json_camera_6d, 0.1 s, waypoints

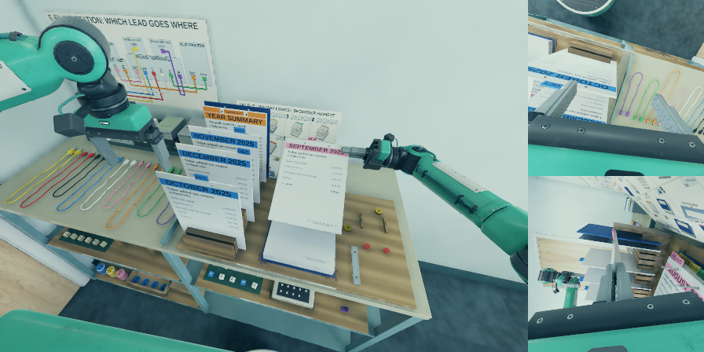R 266 -82 724, -97 -17 20, 10 45 89, 4. L -260 -29 455, 0 71 70, -99 -11 11, 110. Base. Camera 679, 0 -71 -70
{"right": {"position": [0.266, -0.082, 0.724], "rotation": [0.234, -0.880, 0.414, 0.104, 0.446, 0.889], "gripper": 0.004}, "left": {"position": [-0.260, -0.029, 0.455], "rotation": [-0.156, 0.694, -0.703, -0.988, -0.109, 0.112], "gripper": 0.110}, "base": [0.000, 0.000, 0.000]}

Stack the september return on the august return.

{"right": {"position": [0.265, -0.063, 0.735], "rotation": [0.239, -0.837, 0.493, 0.078, 0.523, 0.849], "gripper": 0.000}, "left": {"position": [-0.260, -0.029, 0.455], "rotation": [-0.156, 0.695, -0.702, -0.988, -0.109, 0.111], "gripper": 0.110}, "base": [0.000, 0.000, 0.000]}
